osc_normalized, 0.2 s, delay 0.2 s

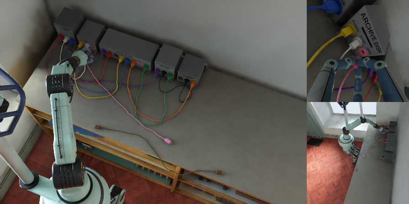R 696 308 880, 81 0 -58, 29 -87 40, 8, tips 0 -14 144, 5 3 142, -13 9 145. Base. Camera -199 -447 2512, 40 15 -90, 36 -93 0

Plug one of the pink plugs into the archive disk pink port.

[0.051, 0.001, -0.004, 0.007, -0.002, -0.007, 1.00, 0.000, 0.000, 0.000, 0.000, 0.000, 0.000, 0.000, 0.000, 0.000, 0.000, 0.000, 0.000]
